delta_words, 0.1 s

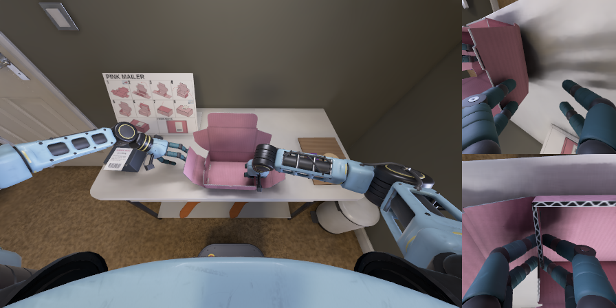R 105 601 320, 1 96 28, -100 0 4, 0, tips 19 -4 129, 19 10 128, -19 6 129, -19 -7 129. L -217 544 361, 59 80 13, -81 57 13, 63, tips 18 40 131, 19 -40 131, -19 -40 131, -19 40 131. Base. Head 0 55. Camera 637, 0 82 57, 100 0 0

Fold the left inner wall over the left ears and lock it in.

R right 1 down 4 away 1 tipaway 0t500511494i500481490m500478485r500522487 L right 40 up 21 near 2 ccw 1 tipleft 6 open 1t500501500i500500500m500500500r500500500 B500500500 E499500
